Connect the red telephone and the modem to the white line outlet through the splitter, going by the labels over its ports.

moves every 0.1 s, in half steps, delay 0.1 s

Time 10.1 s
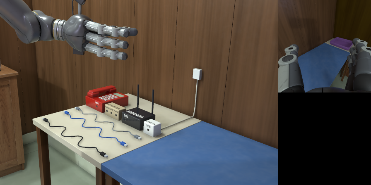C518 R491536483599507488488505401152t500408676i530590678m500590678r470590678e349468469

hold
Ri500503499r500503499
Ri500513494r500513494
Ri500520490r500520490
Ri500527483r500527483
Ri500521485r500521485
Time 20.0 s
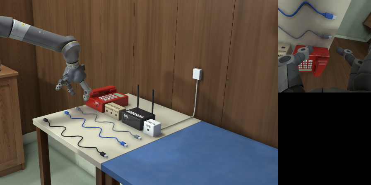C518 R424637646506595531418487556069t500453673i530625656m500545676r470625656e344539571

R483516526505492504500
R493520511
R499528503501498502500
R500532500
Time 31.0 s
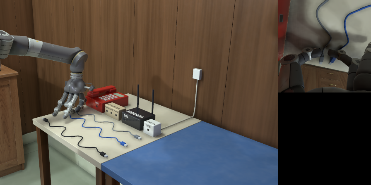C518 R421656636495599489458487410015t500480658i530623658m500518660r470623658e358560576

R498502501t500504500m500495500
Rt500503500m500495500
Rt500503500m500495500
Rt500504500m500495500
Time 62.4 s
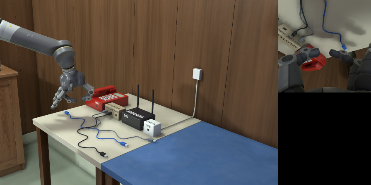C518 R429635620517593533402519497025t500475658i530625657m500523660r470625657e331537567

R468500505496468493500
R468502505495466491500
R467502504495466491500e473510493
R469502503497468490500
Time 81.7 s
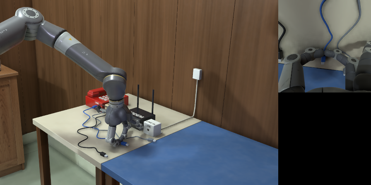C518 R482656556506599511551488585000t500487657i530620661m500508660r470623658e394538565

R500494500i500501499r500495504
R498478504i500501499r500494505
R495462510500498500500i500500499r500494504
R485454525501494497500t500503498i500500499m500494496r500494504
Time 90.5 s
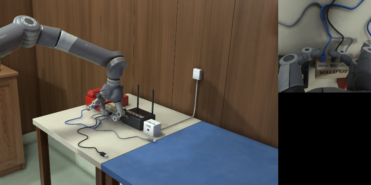C518 R467651610489599511424484563019t500478657i530616665m500520660r470625657e389546569

R521462466502500492500t500482513i500506495m500517514e484480500
R534466456507500484500t500485515i500505496m500510511e475476501
R538474458509500476500t500491510i500504496m500507507e461478505
R539480460509498469500e450488509
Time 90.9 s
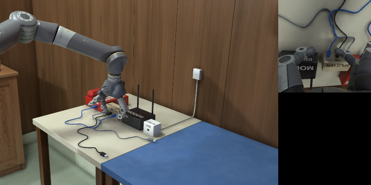C518 R472643604495599514423488563059t500458669i530621660m500541672r470625657e386541569

R543484455507498465500t500498502
R552486447505498466500t500500499
R565488437502496476500t500501499
R574490429499494491500t500501499
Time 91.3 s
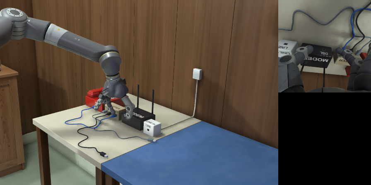C518 R482639594519596520421503562069t500453674i530624657m500545675r470625657e377539571

R578496427504492507500t500499500e592498475
R575500431510490517500t500499500
R558504446513490522500
R541504463515492521500
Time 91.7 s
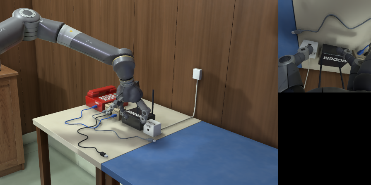C518 R499638579515596524418499557069t500453673i530624657m500545676r470625657e395539565

R523506479513494518500
R508508490509496511500
R503516498505498504500
R500526500
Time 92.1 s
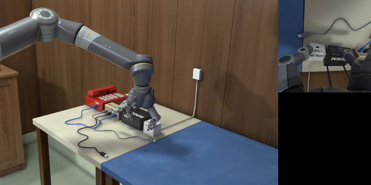C518 R505640573501594533416483551069t500453673i530624657m500545676r470625657e412538556

R500534500
R500536500
R500532500
R498526497
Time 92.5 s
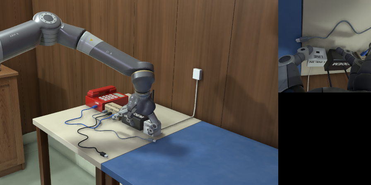C518 R505647573501594534416482551069t500453673i530624657m500545676r470625657e414542556

R488514488
R479504480
R470502474e485494509
R468502470
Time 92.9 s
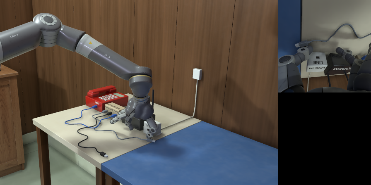C518 R503650571501594534416483551068t500453673i530624657m500545676r470625657e413542557

R467502469
R465502470t500499501
R467502469
R467502469
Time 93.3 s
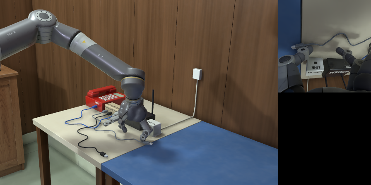C518 R496650565502594534416483551069t500453673i530624657m500545676r470625657e409539558

R465502470
R466504471
R468504470e490494503
R467504469e490494503
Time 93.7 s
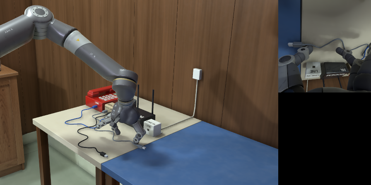C518 R489650558502594534416483551069t500453674i530624657m500545676r470625657e405536559

R469504472e494494501
R475502478e496494500
R486494488
R496482498
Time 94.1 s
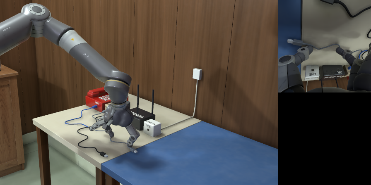C518 R483650552502594534416483551069t500453674i530624657m500545676r470625657e403534560

R502468503
R502462503
R501474502
hold
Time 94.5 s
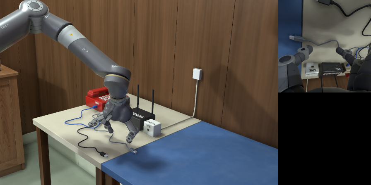C518 R483644552501594534416482551070t500452674i530624657m500545676r470625657e401530559

hold
R502494499499506498500t500504495m500496494
R502488499496512498500t500509490m500488485
R501488497494518494500t500512485m500489486
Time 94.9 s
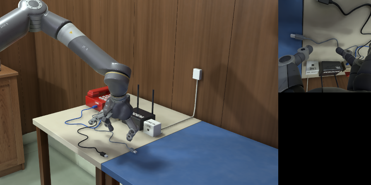C518 R483642552502594534417483553067t500453673i530624657m500543674r470625657e401529559

R502492496492524491500t500510488m500490491
R502494496491530489500t500507492m500491497e447508525
R502494496492532486500m500494499
R504496495494532487500t500502500m500495500
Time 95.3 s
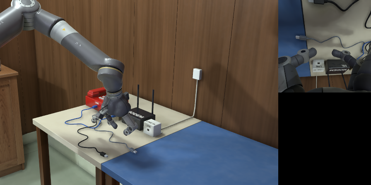C518 R484640551513595527427491568039t500467658i530624657m500529660r470625657e392529563

R505496492495534489500t500503501m500496500
R505498492498536492500t500505502
R503500493500534493500t500504500m500498499r500499501e472512512
R505500492505534497500t500507498i500495504m500492496r500495505
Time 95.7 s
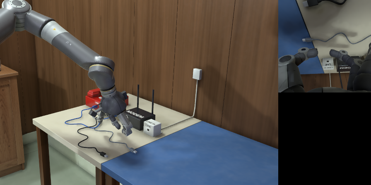C518 R485639550527594519447498585030t500471657i530624657m500523660r470625657e383530566

R505502492509534504500t500499500i500501500m500499500r500500501
R505502492510534505500t500503499i500497503m500493498r500497502
R505502492510534505500t500501501i500502498m500504502r500502498
R503504493510534505500r500504497e509494495
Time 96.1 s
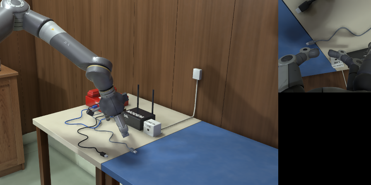C518 R486640548531594516471493596022t500474657i530623658m500519658r470622659e382529566

R505504492510532505500r500505496
R505506492510532505500r500503497
R505506492510532505500
R504508495510530505500e508498498
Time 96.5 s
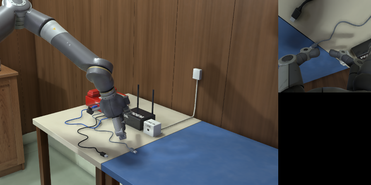C518 R487641547531594516497484599024t500475658i530624657m500523660r470624658e384527565

R502508496509526504500
R501506497507520503500
R499504498504514502500
hold
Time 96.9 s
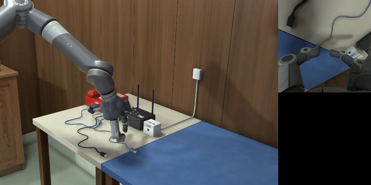C518 R488642546531594516518478596024t500475658i530624657m500523660r470624657e386527564

hold
R500500500500500500500
hold
Rt500504500m500496500
R502502499502504503500t500504499i500499502m500495498r500498501
R503506498502512508500t500503500i500501500m500498500r500501500
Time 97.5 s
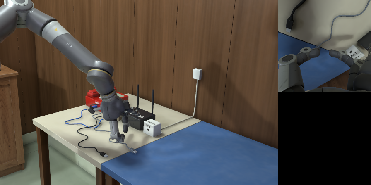C518 R487643546531594516521477595023t500476658i530624657m500522660r470624657e386527564

R506508499503518512500t500503499i500498502m500494498r500499501
R509510499502522515500t500508496i500494505m500488494r500496504
R511514495503526517500t500501500i500499500m500498500r500500501
R513516494502528520500t500498501i500505496m500505503r500502498
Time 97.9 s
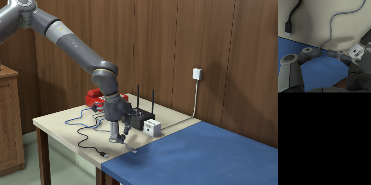C518 R489644545525596514535478591010t500481656i530620661m500514657r470623659e391527562

R513516494502528520500t500496502
R514518496501528518500r500502498
R512518497500526516500r500505496
R510518497500522512500i500503497e526524496
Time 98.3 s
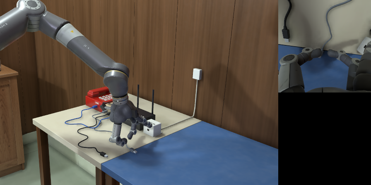C518 R491648544514598511557483580016t500479658i530622659m500518660r470621660e400530560

R506522499500512507500r500502498
R504524500500506504500
R503524501i500503497
R503522501
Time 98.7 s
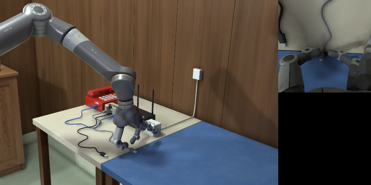C518 R493653544508599509567488574017t500479657i530622659m500519660r470625657e405534559

R501512502
hold
Rt500500501
hold
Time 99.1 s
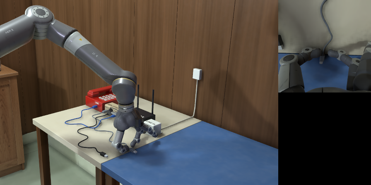C518 R493656544508599510567488573017t500479657i530622659m500519660r470624657e406536559

Rt500503501i500503498m500496500
R501502502t500504501
Rm500495500
Rt500504500m500495500
Rm500495500
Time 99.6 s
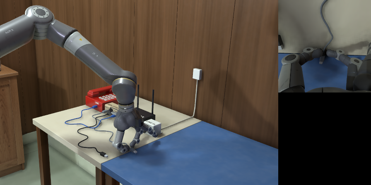C518 R493656544508599510567488573009t500483658i530624657m500514660r470624657e406536559

R500502500t500503500m500495500
Rt500503500m500495500
Rt500504500m500496500
Rm500495500
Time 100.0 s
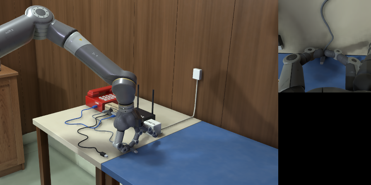C518 R493656544508599510567487573000t500486657i530624657m500509660r470624657e406536559

R500500500t500499500m500499499
R500498500t500502499i500498502m500494497r500498502
R500494500i500495504r500496504
R500488500i500494505
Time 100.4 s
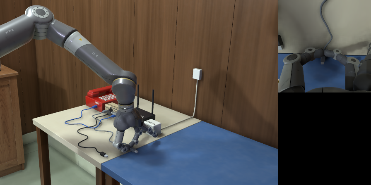C518 R493656544508599510567487573000t500486658i530624658m500507660r470624658e406536559

R500480500i500494505
R500474500i500495504r500498501
R500482500t500503498i500495504r500499501
Rr500499500
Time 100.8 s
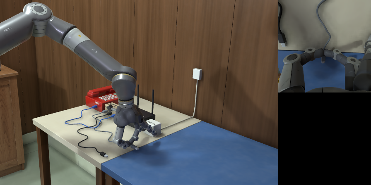C518 R493651544508599510567487573000t500486658i530617664m500507660r470618663e405533558

Ri500497502r500501499
hold
Ri500508494r500507494
Ri500512490r500509492
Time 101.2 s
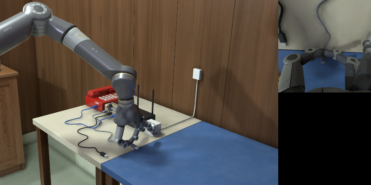C518 R493651544508599510567487573000t500486658i530613666m500507660r470618663e405533558

Ri500511491
hold
Rr500501499
hold
hold
